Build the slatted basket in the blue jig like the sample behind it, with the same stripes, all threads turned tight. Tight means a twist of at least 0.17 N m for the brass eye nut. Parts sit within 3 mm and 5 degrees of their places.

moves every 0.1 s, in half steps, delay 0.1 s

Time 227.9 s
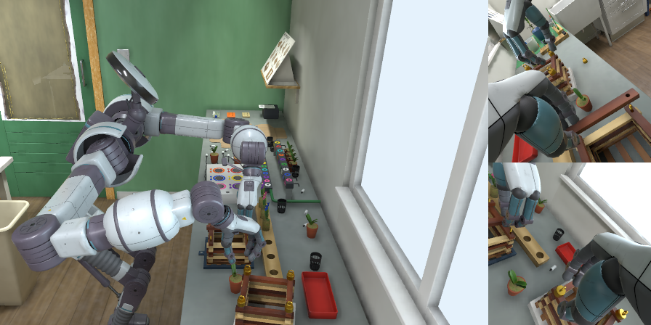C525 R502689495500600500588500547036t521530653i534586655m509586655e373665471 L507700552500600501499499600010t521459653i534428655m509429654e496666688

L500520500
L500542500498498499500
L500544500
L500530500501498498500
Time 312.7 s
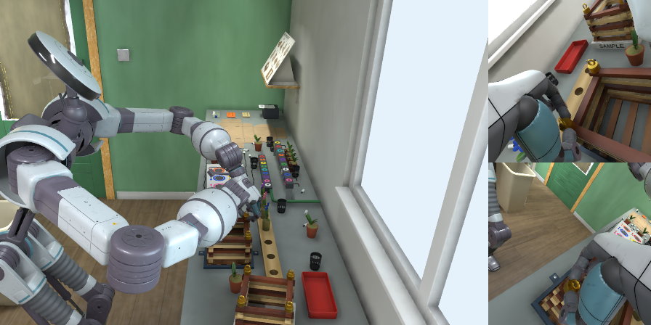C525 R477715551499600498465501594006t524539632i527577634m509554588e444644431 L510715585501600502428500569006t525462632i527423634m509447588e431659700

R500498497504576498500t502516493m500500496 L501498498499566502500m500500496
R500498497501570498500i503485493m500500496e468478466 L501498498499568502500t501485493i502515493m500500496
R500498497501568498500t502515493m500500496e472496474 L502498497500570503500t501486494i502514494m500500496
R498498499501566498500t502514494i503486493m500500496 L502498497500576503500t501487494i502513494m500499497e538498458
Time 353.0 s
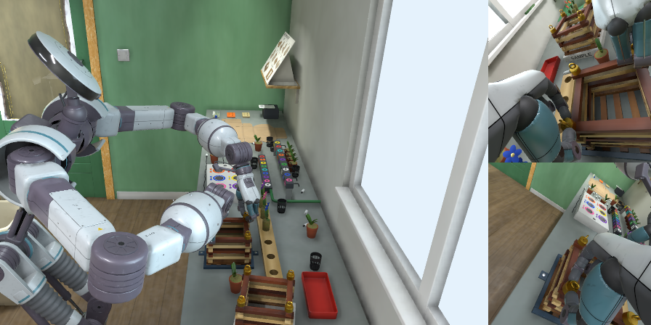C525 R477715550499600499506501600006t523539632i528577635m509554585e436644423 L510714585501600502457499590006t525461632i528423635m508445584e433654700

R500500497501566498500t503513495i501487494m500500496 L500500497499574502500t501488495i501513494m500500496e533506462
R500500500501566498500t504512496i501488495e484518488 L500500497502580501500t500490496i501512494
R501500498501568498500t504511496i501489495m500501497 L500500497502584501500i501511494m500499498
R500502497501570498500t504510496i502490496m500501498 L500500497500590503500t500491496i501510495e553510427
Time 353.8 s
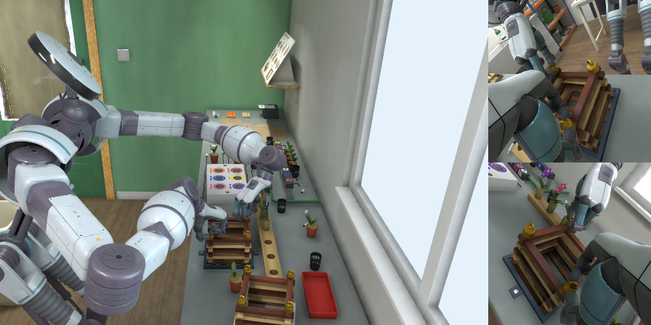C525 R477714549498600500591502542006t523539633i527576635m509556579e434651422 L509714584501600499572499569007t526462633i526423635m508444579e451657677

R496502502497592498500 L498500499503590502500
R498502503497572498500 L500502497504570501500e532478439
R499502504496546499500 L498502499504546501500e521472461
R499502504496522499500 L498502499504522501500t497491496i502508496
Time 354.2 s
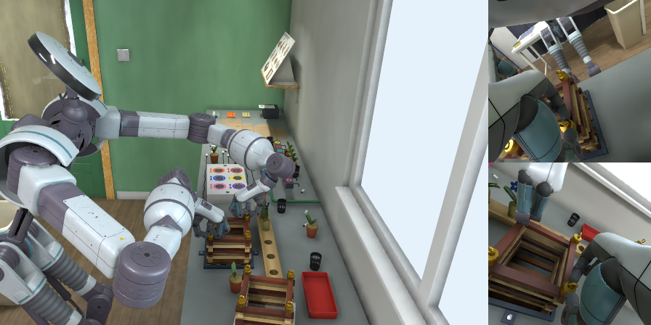C525 R476714549500600502599501483007t521538633i527575634m509556578e445659436 L509714584501600500598499518008t527462633i527424635m508444579e459653663

Rt506508497i501496498
hold
L500502497
R503504502499498502500t502504499i500498499 L500502497501498498500t498495498i500504498
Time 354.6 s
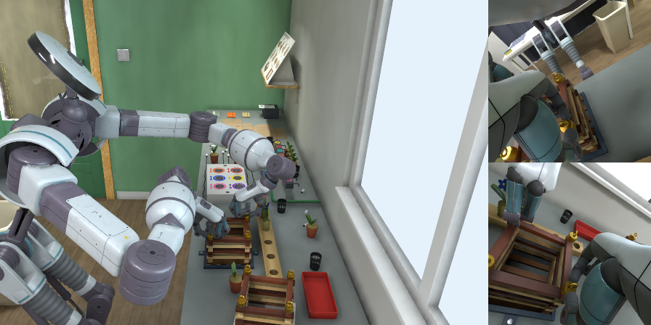C525 R476714549500600501598500478007t523538633i527575634m509556578e447660439 L509714584500600500599500513008t527462633i527424635m508444579e460651660

R503504502499492502500t499500500i500499500 L501502498501494498500t499500500i499500500
R503504502499470502500t499500500i500501500 L501502498500476500500t500501500i500499500
R504504501499438502500t500499500e462466447 L501502498502452501500t500501500
R503502500499416502500t500499500i500501500 L502504501503434500500t500501500i500499500
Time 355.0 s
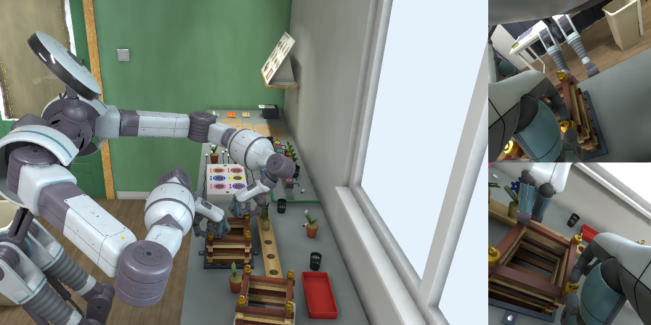C525 R476714550500600500600500493009t521537633i527576634m509556578e446659437 L509714584500600500597500525009t527463633i527423635m508444579e460652662

R503502500499408502500t500499500i500501500 L502502501500428500500t500501500i500499500e471506560
R503502500502410501500t499496500i499504500 L502502501498428499500t501504501i500496500
R503500500502414501500e455462453 L502500504498428499500t501504500i500497500
R503500500502426501500t500497500 L502500504498436499500
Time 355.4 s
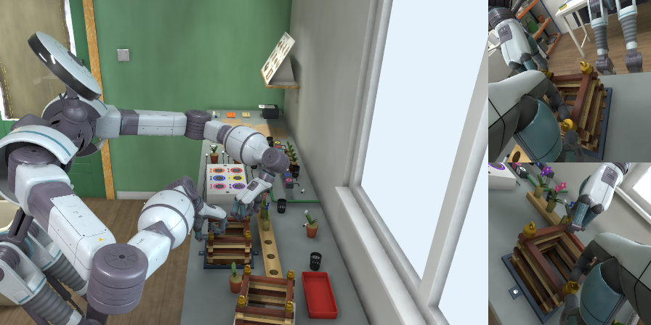C525 R476715550499600499584501555013t521534633i526579635m509556578e435651423 L509714584501600502572498570014t528466634i527420635m508444579e454653673

R502500501503444502500t502500500i500502500m500499506 L502500504498450499500t498499499i499499500m500501506
R502500501503466502500t502501500m500498509 L500502503497468500500t497498500i499499500m500502509
R501500498502484501500t502502500m500498509 Lt497498500m500502509
R501500498i500500501m500500507 Li500499500m500500507
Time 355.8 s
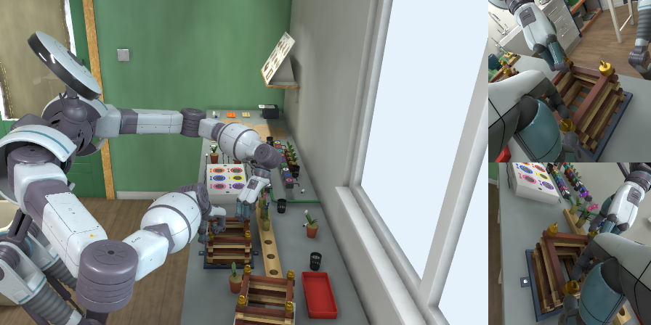C525 R477714550499600499560501580014t523533633i526582635m509554586e432646419 L509714585500600501546499589014t526467633i526419635m508446586e448655682

Rm500500505 Lm500499505
Rm500500504
R500500500500504500500t501503501i500497500 L500502500500502500500t499497500i500503501m500500502
R500502500503508500500t501504501i501495500 L500504500501506498500t499495500i500504501
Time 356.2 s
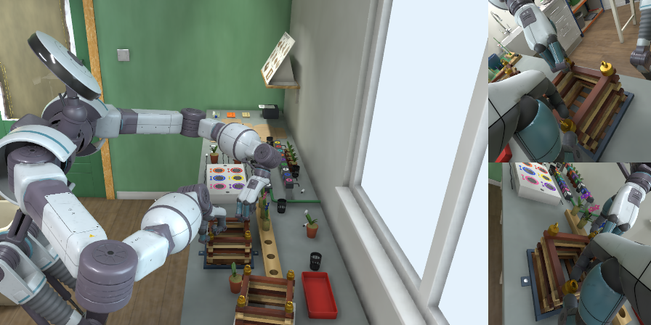C525 R477714550499600499559501581013t524534633i526582635m509554592e431646419 L509714584500600501546499589014t525466633i526418635m508446592e447655683

R500502500503508500500t500504500i500495500 L500504500501508498500i501505500
R500502500500506500500t500498500i500495500 L501500498500506500500t500502500i501506500
Rt500501498i500497498 Lt500500499i500503499
R499502502500502500500t501508496i502491495m500500497 L500502500500502500500t501492496i501509495m500500497
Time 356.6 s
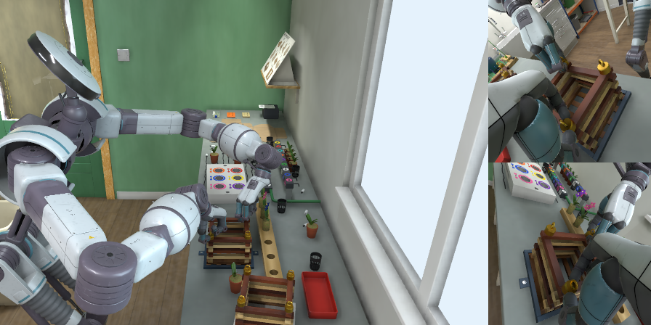C525 R477715550499600500563500577009t524536633i526577636m509554593e431647419 L510714584501600501550499587010t524464634i527423636m508446593e448655682

R498500499500502500500t502516493i503486492m500499496 Lt502484493i503514492m500501496
R498500499500502500500t502516493i503485492m500500496 L500500500500502500500t502484493i503515492m500500496e503492500
R500500500500506500500t502516494i503484492m500500496e503496502 L500498500500506500500t502483493i503517492m500500496
R500500500500510500500m500500496 L500498500500510500500m500500496
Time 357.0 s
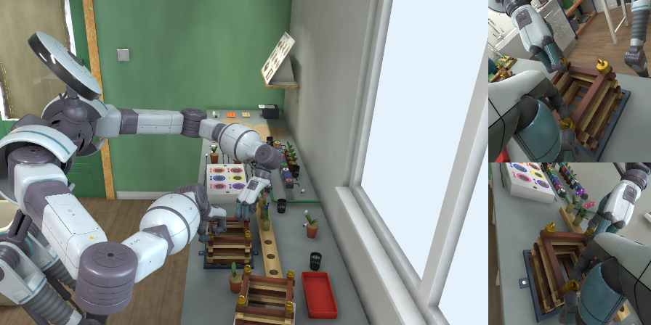C525 R477715550499600500565501576006t524539632i527576635m509554588e431647419 L510715584501600501551499586007t524462632i527424635m508446589e448655682

R500500500500524500500m500500496 L500498500500522500500m500500496
R498500499500544500500m500500496 L498500499500536500500m500500496
R498500499500556500500 L498500499502546501500
R500502497500562497500t505516494i502484492m500500496e526524529 L498500499503550500500m500500496e529492454
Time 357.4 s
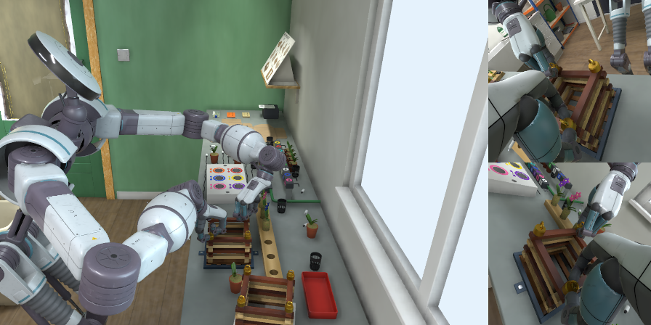C525 R476715550498600500581501559005t521539632i527576635m509554583e432649420 L509715584501600500567500574006t526461632i526424636m508446583e451655678

R500502500500564497500 L498500499503552500500
R500502500498564499500 L498500499502552501500
R499502502498562499500t506516493m500502498e545526553 L498500499502552501500i503517490m500498498e523490455
R499504502498562499500 L498500499503552500500
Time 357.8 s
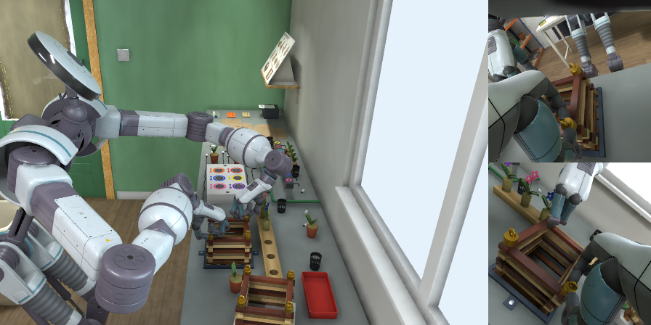C525 R476714549499600501599501517005t521538633i527575634m509554580e438654427 L509714584500600500590500544006t526461632i526424636m508446580e456654668

R499504502498556499500 L497500500503546500500
R498504503497544500500e538520550 L500500500502534501500
R499504504497528500500 L500500500502522501500
R500502503497514500500t508517492 Lt498485493
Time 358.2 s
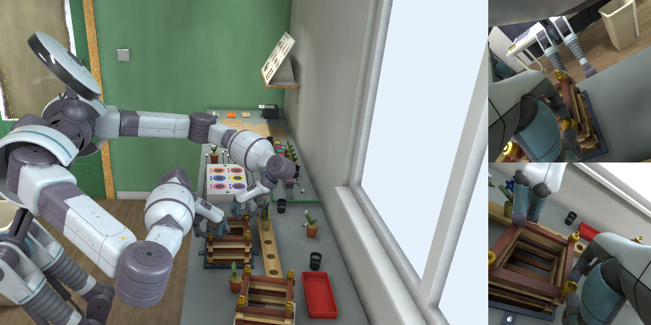C525 R476714549500600501598501481006t520538633i527574634m509556579e446659437 L509714584500600500599500516007t527461632i526424636m508444579e460652661

hold
hold
R502502504500496500500t507513494i502489495 L500500500500496500500t498488495i503514493
R502502504500486500500t502504498i500496498 L502498501500486500500t499496499i501505498e495496511
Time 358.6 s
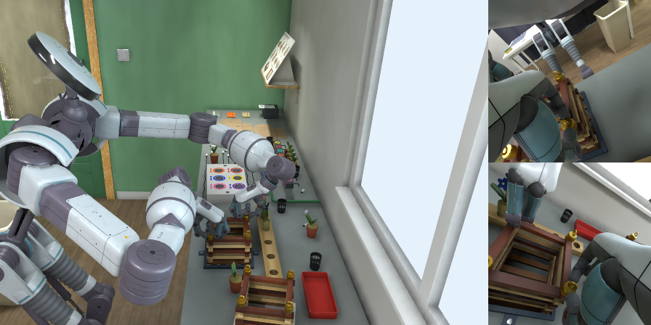C525 R476714549500600501598500478006t520538633i527574634m509556579e448660439 L509714584500600501599499514007t527461632i526424636m508444579e460652660

R502502504499456502500t500499500i500501500 L502498501498458499500t500501500i500499500
R504502505499424502500e451466435 L502500501498430499500e473506557
R502502504500410500500t500499500i500501500 L502502501500414500500
R502500501501412498500t500499500i500501500e442462433 L502498501500412500500t501500500i500499500
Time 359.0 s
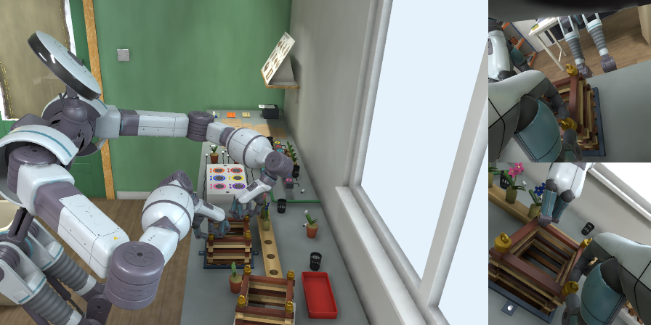C525 R476715550499600499599501517009t520537633i526576635m509556579e442656431 L509714584501600502587498549010t526463633i526422636m508444579e457653667

R503500500503430500500t500497500i500502500 L502500501497428500500t501503500i499497500
R503498500504450501500t499495500i499504499 L500500503496448499500t501504500i499496500e469502552
R503500500503474502500 L502500501496472499500
R501500498502490501500t501499500i499503500m500499505 L502500501498490499500m500500501
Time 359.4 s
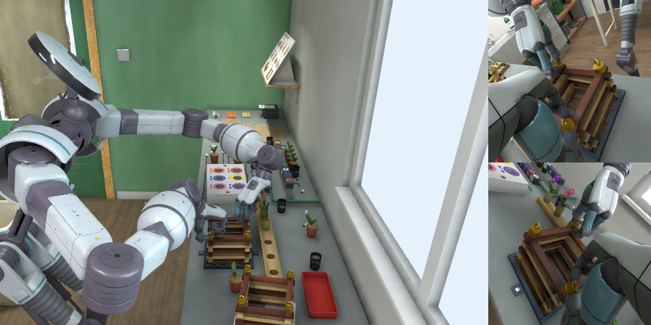C525 R477714550500600500581500559014t519533633i526580634m509556579e434650421 L509714585501600502555498583015t527467633i526419636m508444579e450654679

Rt503502500m500498509 L500502500t499499500i500499499m500501506
Rt504502500i500501501m500498509 Lt498498500m500502509
R500500500500502500500t503501500i500499501m500500510 Lt497499500i500503499m500501512
R499500502500506500500t502504500i500496501 L498500503499504502500t498496500i501505500
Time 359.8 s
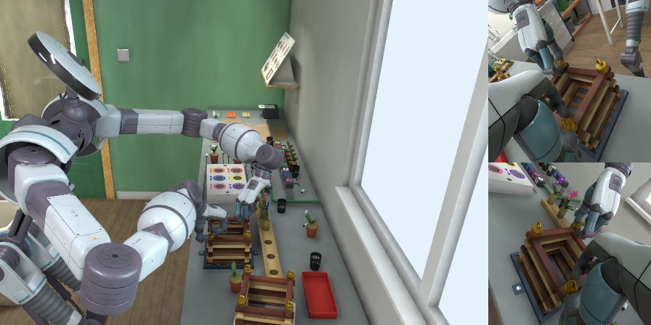C525 R477715550499600500580501561014t523533633i526582635m509553588e433649420 L509714584501600501554498584014t526466633i526418635m508446586e449654681

R496500502503510500500t501505500i500495500 L498500503497508500500t499496500
R496502502i501495500 L499500502500508500500i501505500
R499502502500504500500t501498500i501495500 L499500502500504500500t500502500i500501500
Rt501501499i501497499m500500499 L500500500500502500500t501496498i501506497m500500499
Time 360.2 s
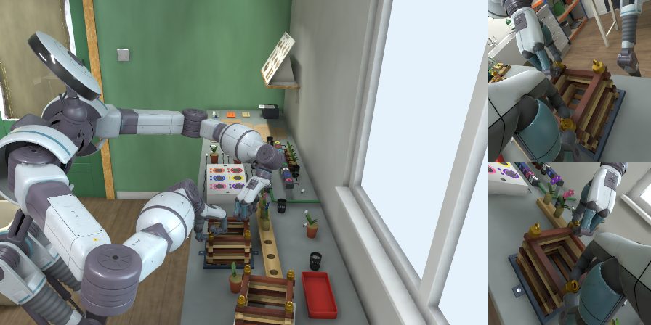C525 R476715550500600501582500557009t524537633i526578636m509554593e433650421 L509714585501600500558499582009t524463633i527422636m508446592e449654680

R500502500500502500500t501508496i501491495m500500496 L500502500500502500500t501489495i502512494m500501496
R498502499500502500500t502516493i503486492 L502500501500502500500t502484493i503516491
R498500499500504500500t502516493i503485492m500500496 L500500500500504500500i503515492m500500496
R499500502500508500500t502517494i503484492m500500496 L500500500500508500500t502484494i503517492m500500496
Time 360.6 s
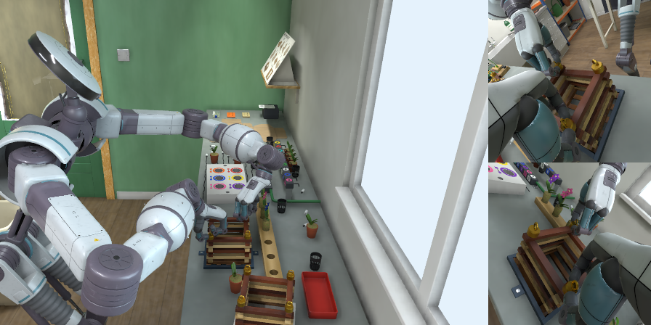C525 R476715550499600501584500555007t524538632i527576635m509554590e433650421 L509714585501600500559499581006t524462632i527424635m508446589e450654680

R499500502500514500500i502483492m500500496 L499500502500514500500m500500496
R499500502500532500500m500500496 L499500502500532500500m500500496
R498502499498548499500t503516493m500500496e529516531 L499500502500548500500m500500496e526492457
R498502499498556499500 L497502500502556501500
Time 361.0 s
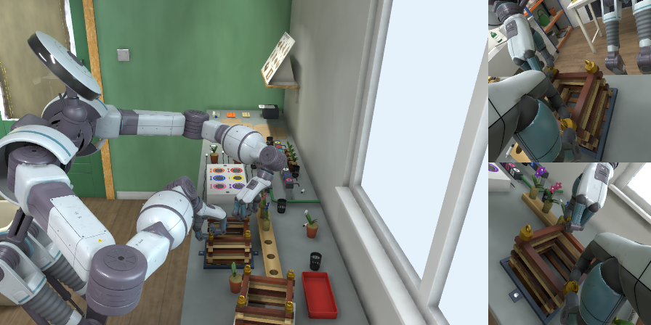C525 R476714550499600501592500540006t522538633i526576635m509554584e435652423 L509714585501600500572500569006t526461633i526424636m508446584e451655677

R498502499499558502500t505516493m500500496 L497502500502558501500t500485493m500500497
R498502499499560502500e544524552 L497502500500560500500e527490450
R498502499498558499500 L498502499501558498500i504517490m500499498
R497502500498548499500m500501498 L500502500503546500500
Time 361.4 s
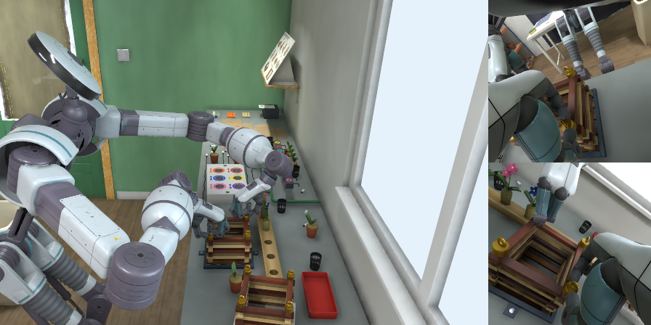C525 R476714550499600502600501499006t520538633i527575635m509555580e442657432 L509714585501600499594500533006t527461633i526424636m509446580e457653667

R499502502497534500500 L499502502502534501500
R499502502497518500500 L499502502502520501500
Rt508517492
hold
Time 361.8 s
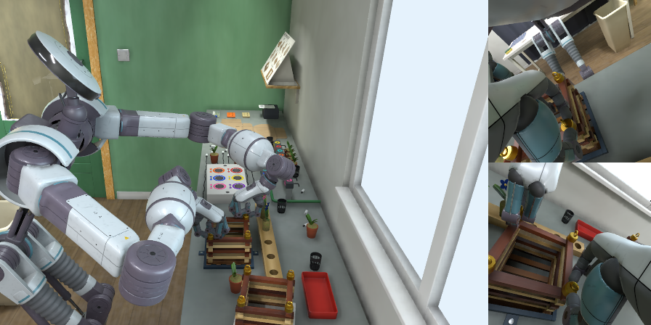C525 R476714549500600501598500478006t519538633i527575635m509556578e447661439 L508714585501600500599499513007t527461633i529424635m509445579e460652661

hold
R499502502500498500500t504509496i501492496 Lt499492497i500509496
R499500502500486500500t499500500i500499500e494486488 L499500502t501500500i500501500
R502500501499456502500t500499500i500501500 Lt500501500i500499500
R502502501499426502500 L500500500t500501500
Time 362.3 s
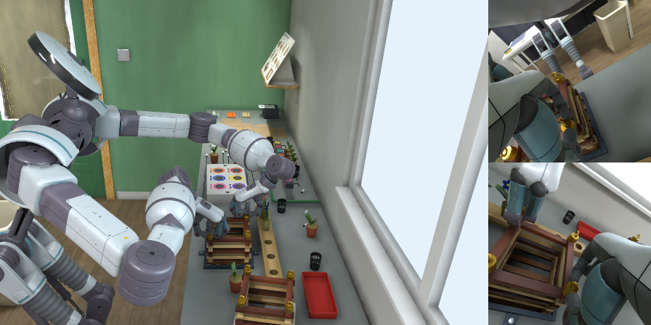C525 R476714550500600501598500483007t519538633i527575635m509556578e447659438 L508714585501600501599499513007t527462633i529424636m509445579e460652661

R501502498500412500500t501499500i500501500e438462422 Lt500501500i500499500
R503500500503412500500t500498500 Lt500501500i500499500
R503498500503428500500t500494501i499504499m500500501 Lt500504500i500496500
R502498501504450498500t502496500i499506499m500499507e468476466 Lt500504500
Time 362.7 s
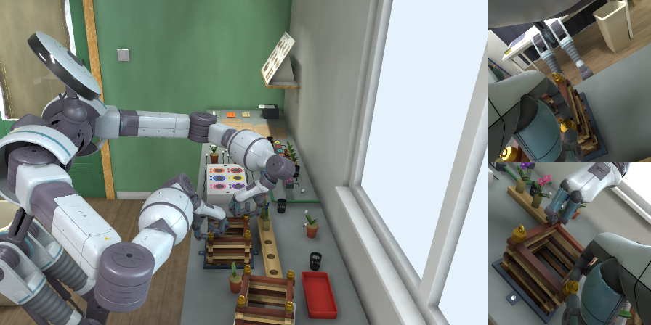C525 R476715550499600499592501540010t519536633i526578636m509556578e437652425 L508714585500600501599499513010t527464633i529422636m509445579e460652661

R502498501503474500500t504499500m500498509 Lm500500501
Rt504502500i500502500m500498509 Lt498499500i498499500m500501507
R500500500502498501500i500499500m500500507 Lm500502509
Rm500501505 Lt498499500i498499499m500501509
